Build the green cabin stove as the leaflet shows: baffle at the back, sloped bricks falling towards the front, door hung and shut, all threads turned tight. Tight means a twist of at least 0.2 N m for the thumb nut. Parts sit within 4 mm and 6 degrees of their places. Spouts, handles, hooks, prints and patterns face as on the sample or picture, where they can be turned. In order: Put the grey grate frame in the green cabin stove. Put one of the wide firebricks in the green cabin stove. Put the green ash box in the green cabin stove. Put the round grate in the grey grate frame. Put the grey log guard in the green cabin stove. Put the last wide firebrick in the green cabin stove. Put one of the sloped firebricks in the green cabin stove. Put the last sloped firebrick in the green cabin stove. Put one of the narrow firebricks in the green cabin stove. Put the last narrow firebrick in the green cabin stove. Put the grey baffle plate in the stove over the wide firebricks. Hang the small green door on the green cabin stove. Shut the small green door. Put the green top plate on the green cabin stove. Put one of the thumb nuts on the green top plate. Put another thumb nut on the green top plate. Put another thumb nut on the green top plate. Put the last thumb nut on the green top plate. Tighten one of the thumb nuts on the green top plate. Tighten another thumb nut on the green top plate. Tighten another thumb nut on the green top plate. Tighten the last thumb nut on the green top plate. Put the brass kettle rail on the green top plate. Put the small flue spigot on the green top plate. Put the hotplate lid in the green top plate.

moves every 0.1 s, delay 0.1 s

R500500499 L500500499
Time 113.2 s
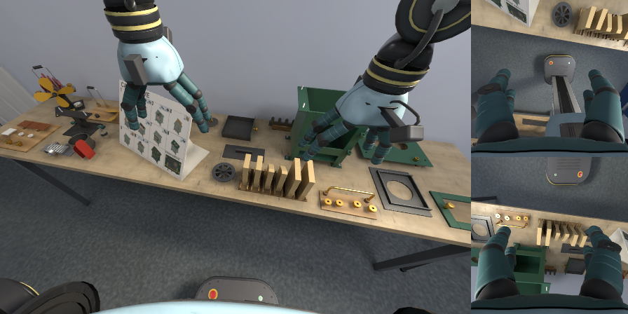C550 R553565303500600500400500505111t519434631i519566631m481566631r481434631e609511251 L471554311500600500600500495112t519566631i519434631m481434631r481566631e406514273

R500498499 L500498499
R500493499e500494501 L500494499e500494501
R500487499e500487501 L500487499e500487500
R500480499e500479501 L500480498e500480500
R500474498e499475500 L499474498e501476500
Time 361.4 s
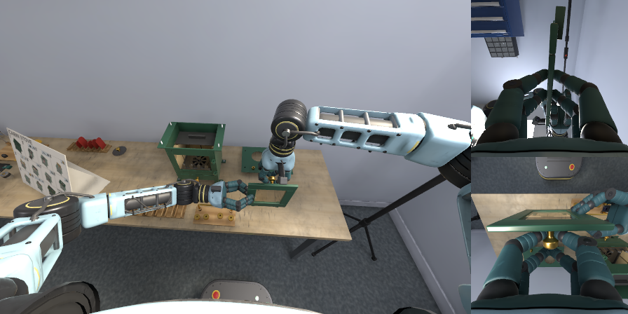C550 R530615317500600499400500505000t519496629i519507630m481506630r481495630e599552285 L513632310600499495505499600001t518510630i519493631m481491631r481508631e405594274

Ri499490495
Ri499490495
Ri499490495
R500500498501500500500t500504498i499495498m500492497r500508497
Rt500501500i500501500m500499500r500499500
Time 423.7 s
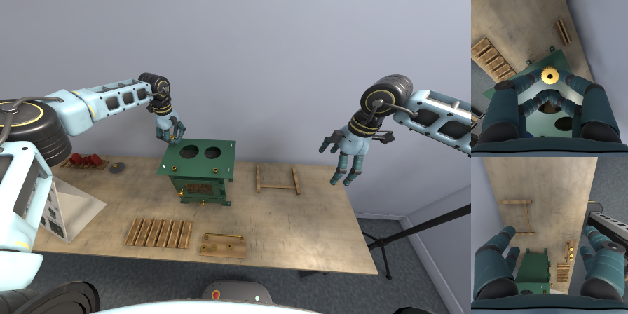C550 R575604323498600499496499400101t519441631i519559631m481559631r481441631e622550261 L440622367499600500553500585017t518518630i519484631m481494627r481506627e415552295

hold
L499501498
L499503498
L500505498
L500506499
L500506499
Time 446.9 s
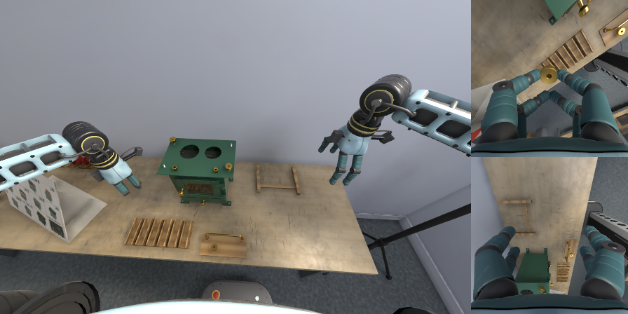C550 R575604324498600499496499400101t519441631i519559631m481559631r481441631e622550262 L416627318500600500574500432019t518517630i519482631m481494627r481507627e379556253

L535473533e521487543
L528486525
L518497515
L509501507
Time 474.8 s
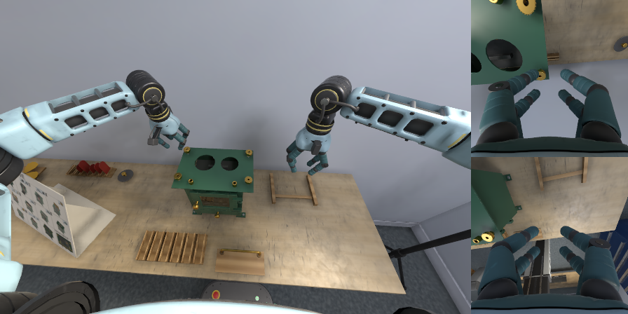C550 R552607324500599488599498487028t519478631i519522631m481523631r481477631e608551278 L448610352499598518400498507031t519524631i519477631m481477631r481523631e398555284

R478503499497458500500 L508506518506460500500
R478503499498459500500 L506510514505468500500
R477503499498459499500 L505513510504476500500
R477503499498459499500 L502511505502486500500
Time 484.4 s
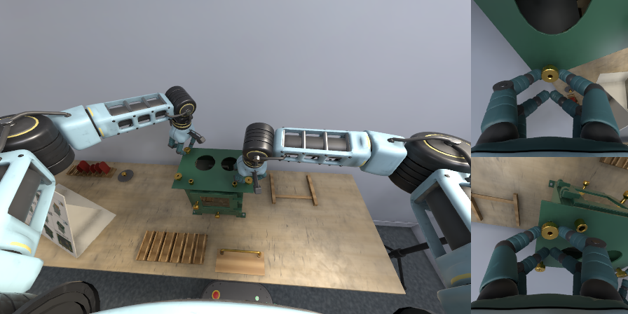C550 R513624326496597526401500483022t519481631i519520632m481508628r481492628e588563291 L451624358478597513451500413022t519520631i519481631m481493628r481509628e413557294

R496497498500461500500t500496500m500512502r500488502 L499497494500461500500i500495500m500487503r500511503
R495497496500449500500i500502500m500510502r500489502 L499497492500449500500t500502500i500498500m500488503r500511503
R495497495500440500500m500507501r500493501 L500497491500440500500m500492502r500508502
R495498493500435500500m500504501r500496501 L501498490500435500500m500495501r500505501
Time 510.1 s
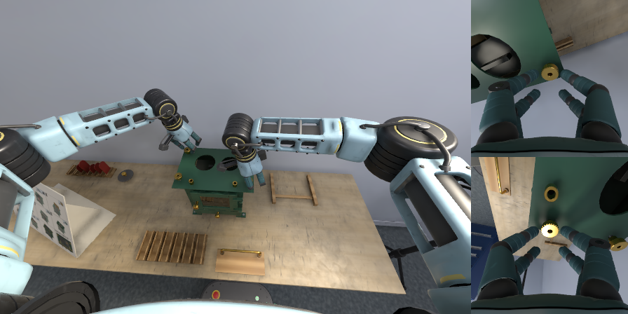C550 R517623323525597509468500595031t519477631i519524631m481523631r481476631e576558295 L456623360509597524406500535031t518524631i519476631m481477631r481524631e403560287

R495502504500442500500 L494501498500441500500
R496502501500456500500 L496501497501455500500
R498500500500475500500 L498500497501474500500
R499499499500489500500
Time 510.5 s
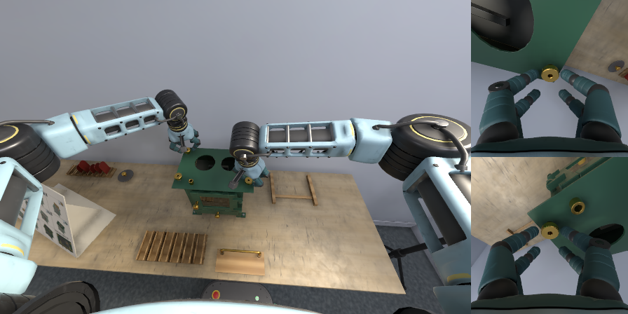C550 R515624326514596522414500552031t519477631i519524631m481523631r481476631e580556294 L453624360491597524406500466031t518524631i519476631m481477631r481524631e407559290

R500499499
hold
hold
hold
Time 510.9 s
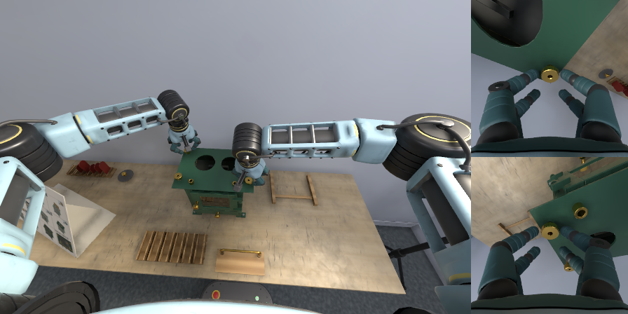C550 R515624326512596524410500543031t519477631i519524631m481523631r481476631e581556293 L453625360489597524410500457031t518524631i519476631m481477631r481524631e407559291

hold
R501500499t500511500i500488500m500489500r500511500 L500499499t500489500i500511500m500512500r500488500
R500500500
Rt500510500i500489500m500489500r500511500 Lt500489500i500511500r500489500
Rt500505497i500489495m500491496r500508496 Lt500495497i500509496m500508496r500491496
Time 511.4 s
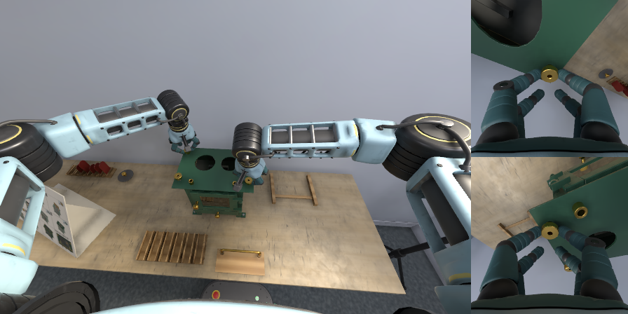C550 R515624326512596524410500543020t519483632i519519632m481515631r481485631e581556294 L452624360489597524410500457020t518518632i519482632m481486631r481515631e407559291

R501500499500501500500t500516491i500473485m500478487r500522487 L501500500500501500500t500484492i500526486m500521487r500478487
R501500499500503500500t500525484i500461473m500468476r500531477 L501500500500502500500t500476486i500538475m500531477r500469477
R502500499500507500500t500526486m500474481r500527481 L501499500500507500500t500475486i500537475
R502499498500513500500t500528485i500459473m500473481r500527481 L502498499500513500500t500474486i500537475m500525481r500475481
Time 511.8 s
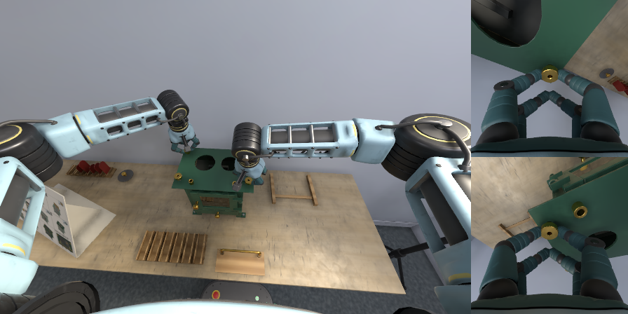C550 R515625326512597523411500545017t519484629i519517631m481505626r481495626e581556293 L452625360490597524409500459017t518517630i519484630m481495626r481505626e407559290

R504499497500525500500m500473481 L503498500500525500500t500475486m500525481
R505499496500538500500 L505498500500538500500
R505499494500551500500 L507498499500551500500
R505499493500561500500 L508498499500561500500
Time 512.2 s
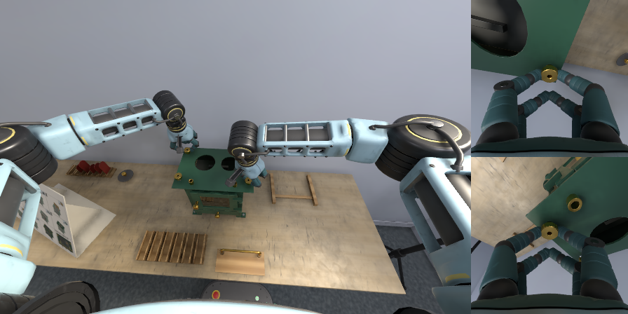C550 R516625325519597518430500571016t519484629i519516631m481505626r481495626e579557294 L454625360498597525400500490017t518516629i519484630m481495626r481505626e405560289

R504499491500566500500 L509498497500566500500
R503498491500568500500 L509498495501568500500
R501499490500569500500 L508498494501569500500e502502501
R500499491500569500500 L506498492501569500500e506502504
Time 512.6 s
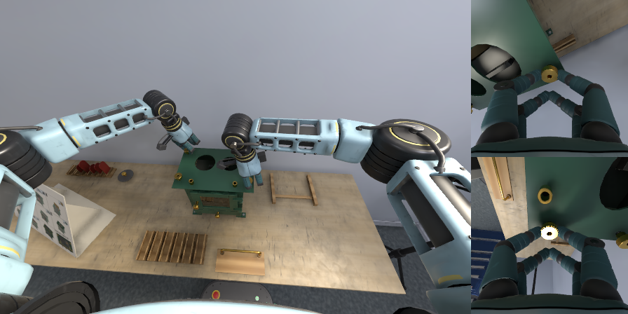C550 R518625322526597500500500600016t519484629i519516631m481504626r481495626e575560295 L457625359517597519422501563017t518516629i519484630m481495626r481505626e403561287

R498499491501569500500 L505498491501569500500
R496499492500569500500 L503498491501569500500t500476487i500538474
R495499493500569500500 L502498490501569500500
R494499495500569500500 L500499490501570500500
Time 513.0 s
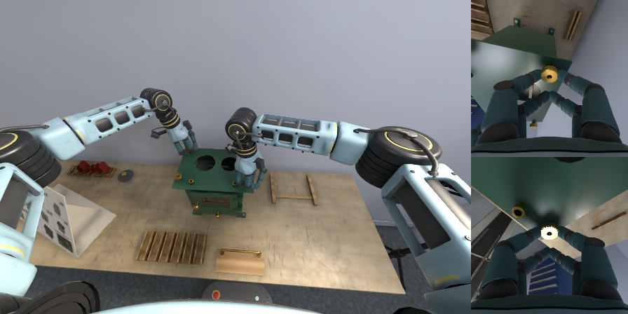C550 R516625319519597483566500575016t519484629i519516631m481504626r481495626e574563295 L458625357526596504483501598017t518516629i519483630m481495626r481505626e405563289

R493499496500569500500 L498498490501570501500
R493499498500569500500 L496499491501569501500
R493499500500569500500 L495498492501569500500
R493499501500569500500e522502493 L494498494500569500500
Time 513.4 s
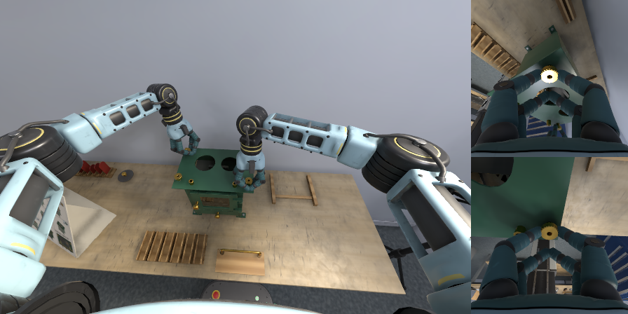C550 R513625318501597474600500502016t519484629i519516631m481504626r481495626e579566293 L458625353521597484561500579017t519516629i519484630m481495626r481505626e412563293

R493499503501569500500 L493498495500569500500
R494499505501569500500 L492498497501569500500
R496498506501569501500 L492499499501569500500
R497498507500568501500 L492498500501568500500
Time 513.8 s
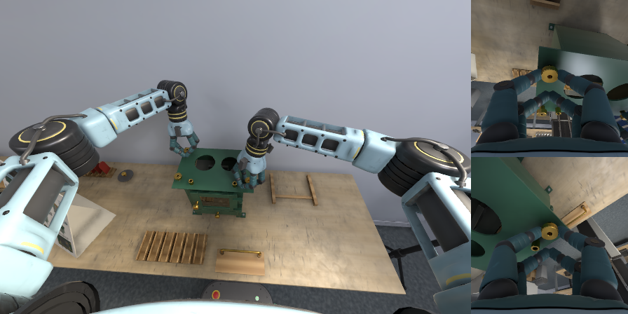C550 R510625319481597484562499422016t518484629i519517631m481504626r481495626e586567291 L454625352500597474600500499017t519517629i519484630m481495626r481505626e420563297

R499499506500562501500 L494498502500562500500
R501499506500553501500 L495499503500553500500
R501499503501535500500i500459472m500473480 L497499502500535500500
hold
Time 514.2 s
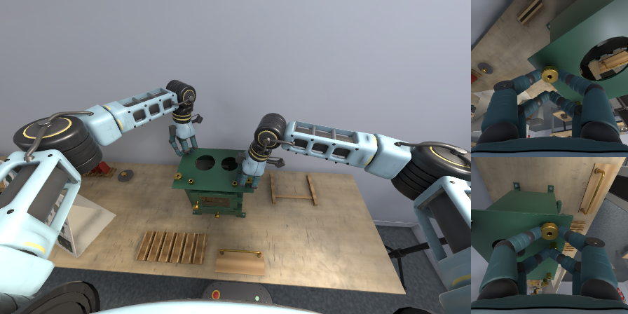C550 R509625322474597501496500400016t518484629i519517631m481504626r481495626e591567289 L451625353483597480576500435017t519517629i519484630m481495626r481505626e422561298

L500499499500506500500
hold
hold
R501499500500508500500 L500498499500508500500
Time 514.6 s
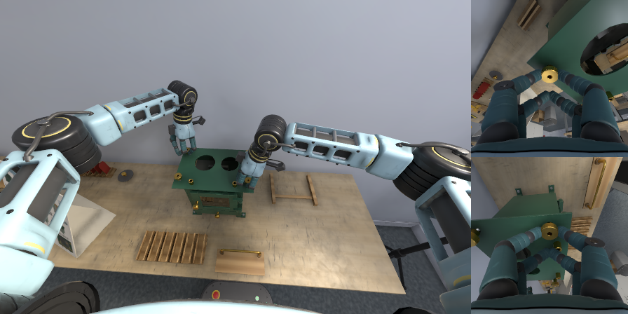C550 R509625323475597503487500401016t518484629i519517631m481504626r481495626e592567288 L451625353481597482569500428017t519517629i519484630m481495626r481505626e422561298

R501499501500515500500 L500498500500516500500
R501499501500521500500 L499499501501521500500
R502499501501522500500 L499499501501523500500
R502499501501522500500 L499499501500523500500
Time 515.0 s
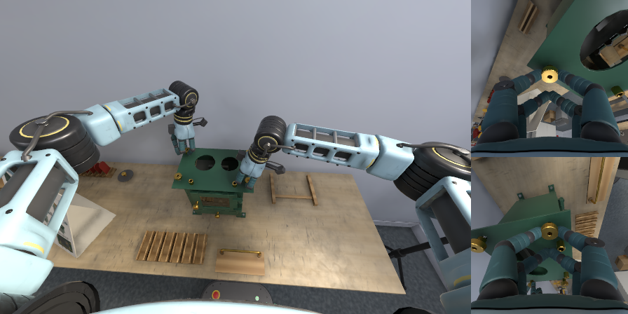C550 R509625323476597507471500404016t518484629i519516631m481504626r481495626e592567288 L451625354478597486556500417017t519517629i519484630m481495626r481505626e421560297

R502499501500522500500 L499499501500523500500
R502499501500522500500 L500499501500522500500
R501499501500521500500 L500499501500522499500
R501499501500520500500 L500499501500520499500e498496500
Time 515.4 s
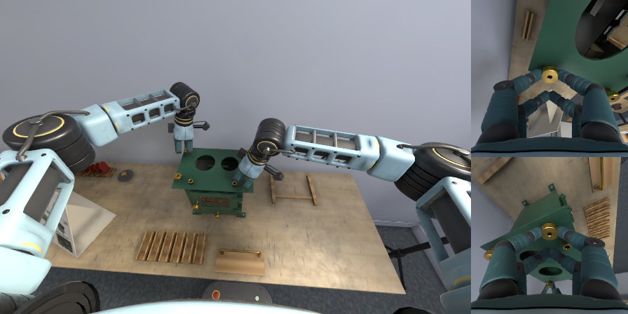C550 R509625324478597513450500413016t518484629i519517631m481504626r481495626e592567288 L450625354475597491535500406016t519516629i519484630m481495626r481505626e420560297

R502499501500518500500e497497502 L500499501500519500500t499476488i501538473
R502499501501517500500 L500498501500517500500
R502499500501515500500 L500499500500516500500
R501499500500514500500 L500499500500514500500
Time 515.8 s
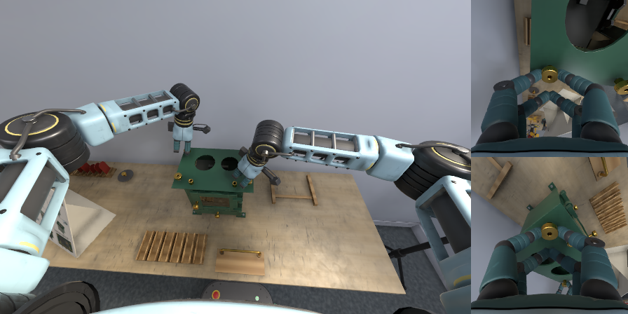C550 R510625325481597518431500428016t518484629i519517631m481504626r481495626e592566289 L450625356474597497511500401017t519516629i519484630m481495626r481505626e418558297

R501499500500512500500 L500499500500512500500
R501499500 L500499500500508500500
L500499499i501538473
Li501538473
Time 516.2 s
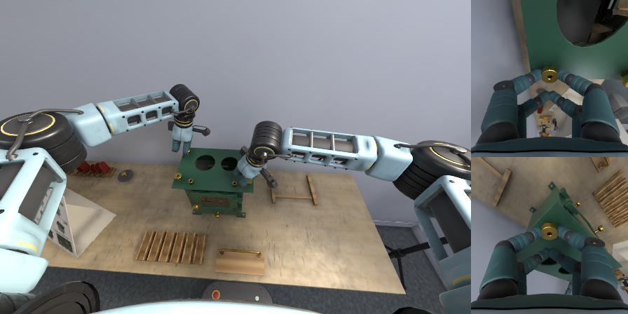C550 R510625325483597520423500436016t517484630i519517631m481504626r481495626e591566289 L450625356474597500499500400017t519517629i519484630m481495626r481505626e417558296

Rt502527486i499459471 Li501538473
Li502538473
Li502538473
R501499499500504500500 L500499499500504500500t499477489i502538473
R501499499500508500500 L500499500500509500500i502538473
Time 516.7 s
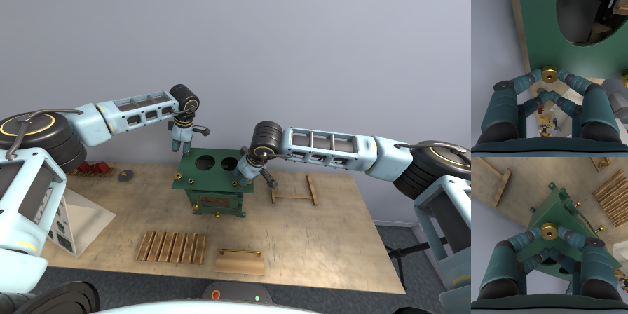C550 R510625326483597520423500436017t518484630i519517631m481504626r481495626e591566289 L450625356474597501498500400017t519516629i519484630m481495626r481505626e417558296

R501499500500511500500 L501499500500512500500i502538473
R501499500500513500500i499459471 L501499500500514500500i502538473
R501499500500512500500i499459471 L501499500500513500500i502539472
R501499500500512500500t501528486i499459471 L501499500500513500500i502539472
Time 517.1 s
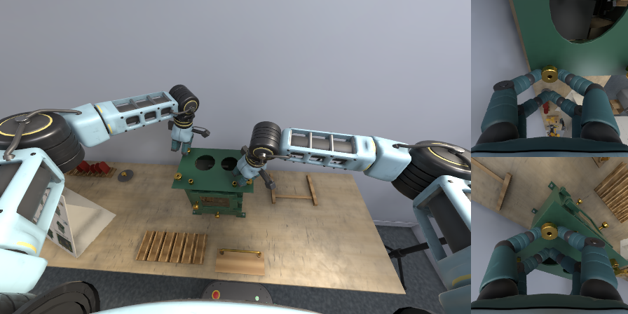C550 R510625326485597521417500444017t518483630i519517631m481504626r481495626e591566289 L450625356474597503488500401017t520517629i519483630m481495626r481505626e416558296

R501499499501511500500i499459471 L501499500500511500500i502539472
R501499499501510500500i499459471 L501499500500510500500i502539472
R501500499500507500500i498459471 L501499499500508500500i502539472
Ri498459471 Li502539472
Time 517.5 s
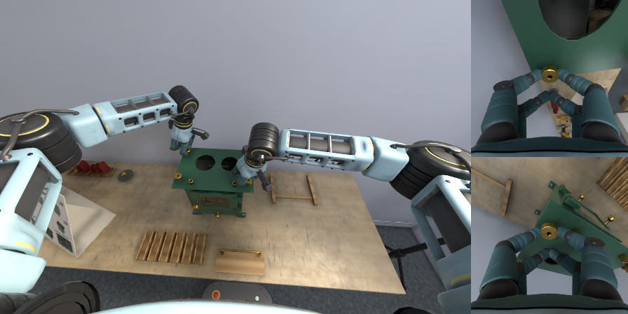C550 R511625326488597523411500454017t518483630i519516630m481504626r481495626e590567289 L450625357475597506476500403017t520517629i519483630m481495626r481505626e416557295

Ri498459471 Li503539472
R501499499500502500500i498459471 Li503539472
Ri498459471 Li503539472
Ri498459471 Li503539472
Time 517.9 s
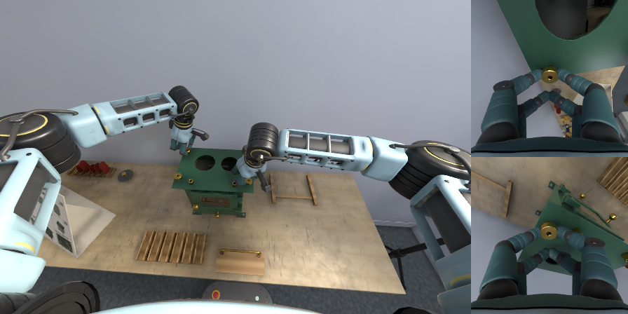C550 R511625326489597523410500456017t517483630i519516630m481504626r481495626e590567289 L450625357475597507472500404017t520517629i519483630m481495626r481505626e415557295

Ri498459471 L497499499t499482493i502530482m500520487r500480487
Ri498459471 L496498499t500494498i501511496m500507496r500493496
Ri498459471 Lt501501500i500498501m500499500r500501500
Ri498459471 Lt501503500i500496501m500497500r500503500
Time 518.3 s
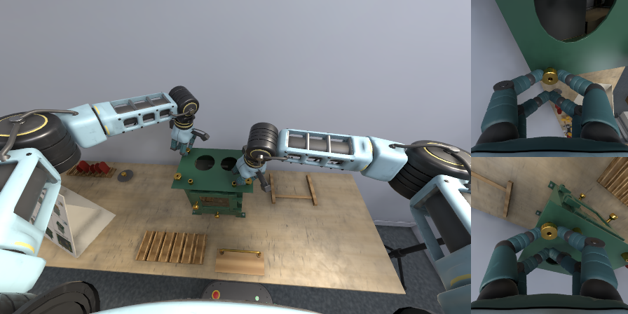C550 R511625326489597523410500456017t517483630i519517631m481504626r481495626e589567289 L451625357476597507471500404017t519517630i519484629m481495626r481505626e415557295

Ri498459471 L497498499500499500500t500505500i500495500m500495500r500504500
Ri498459471 L498498499500498500500t500509501i500492500m500486503r500514503
Ri498459471 L500498498500496500500t499509501i500491500m500485504r500516504
Ri498459471 L501497497500489500500t499504501i500495500m500486503r500514503
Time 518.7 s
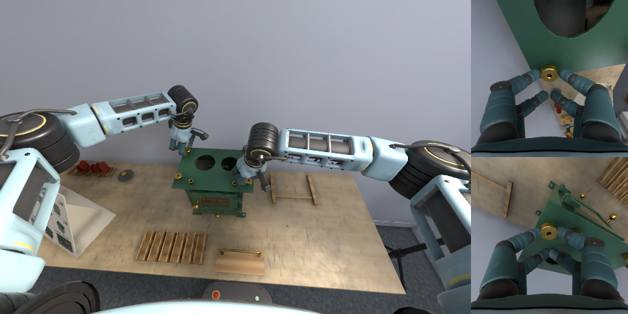C550 R511625326489597523410500456017t517483630i519516630m481504626r481495626e590567289 L450625357475597507472500404028t519523630i519478630m481489627r481511627e415557295

Ri497459471 L500496496500480500500i500498501m500491502r500509502
Ri497459471 L500497495500467500500r500505501
Ri497459471 L500498494500457500500m500497501r500503501
Ri497459471 L502501493500453500500
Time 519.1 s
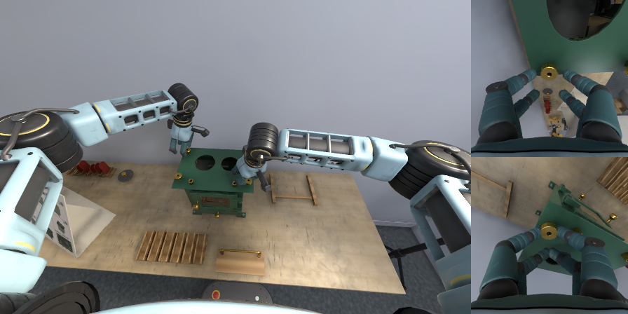C550 R511625326489597523410500456017t517483630i519516630m481504626r481495626e590567289 L450624356475597503487500401038t518527631i519473631m481476630r481524631e417557296

Ri497459471 L502503493500455500500
Ri497459471 L502503494500468500500r500501500
Ri497459471
Ri497459471
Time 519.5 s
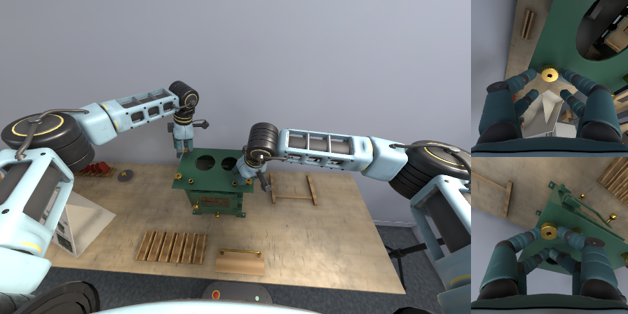C550 R511625326489597523410500456017t517483630i519516630m481504626r481495626e590567289 L450625354477597489543499410038t518527631i519473631m481474631r481526631e420559297

Ri497459471
Ri497459471
Ri497459471
Ri497459471
Ri496459471
Ri496459471
Ri496459471
Ri496459471
Ri496459471
Ri496459471
Ri496459471
Ri496459471
Ri496459471
Ri496459472
Ri496459472
Ri496459471
Ri496459471
Ri495459472 Lt500495500i500507500m500506500r500494500
Ri495459472 L501499499t500489500i500513500m500512500r500488500
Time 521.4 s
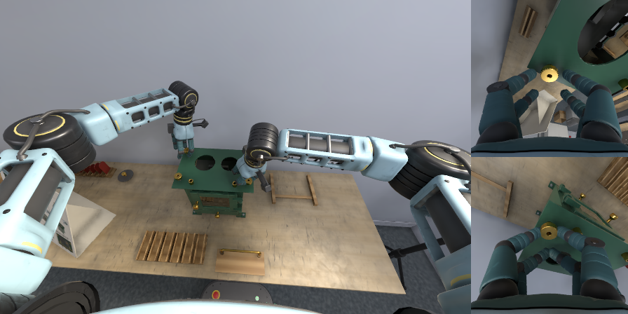C550 R511625326489597523410500456017t517483630i519516630m481504626r481495626e590567289 L450625354478597488547500412037t518527631i519473631m481474631r481526631e420559297

Ri495459472 L501500499t500488500i500513500m500512500r500488500
Ri495459472 Lt500489500i500508500m500511500r500489500
Ri495459472 L501500499t500494497i500513495m500510496r500489496
Ri495459472 Lt500483491i500529484m500523486r500476486
